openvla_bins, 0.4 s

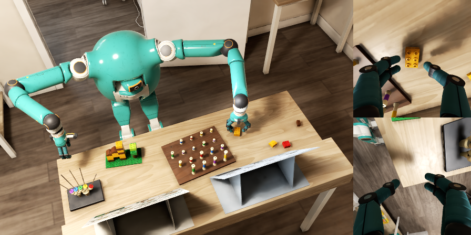R -541 163 1745, 6 61 79, 9 78 -61, 52, tips 0 -35 145, 12 34 146, -12 34 146. L 329 63 1894, 7 61 79, 98 10 -16, 48, tips 0 33 145, 12 -32 146, -12 -33 146. Base. Camera 2362, -6 -61 -79

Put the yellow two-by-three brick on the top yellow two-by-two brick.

128 128 128 128 128 128 106 128 128 128 128 128 128 128 128 128 128 139 141 128 129 129 75 128 126 129 128 130 129 128 130 129 128 128 128
